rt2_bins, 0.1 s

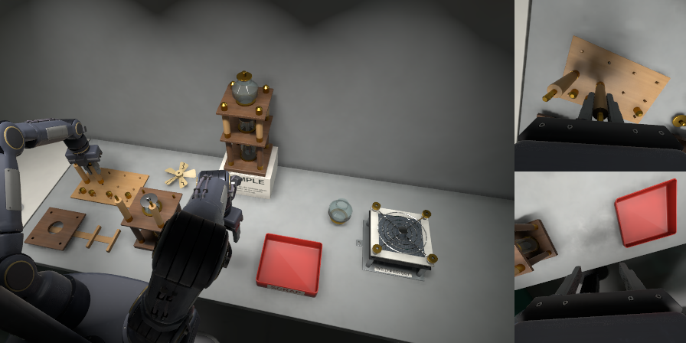R 328 -259 1051, 0 0 -100, -21 -98 0, 70. L 577 358 897, 0 0 -100, 29 -96 0, 21. Base. Camera -116 -468 1887, 63 15 -77, 21 -98 -2

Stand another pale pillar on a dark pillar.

0 128 128 128 128 128 128 93 128 125 145 128 128 126 255 128 128 128
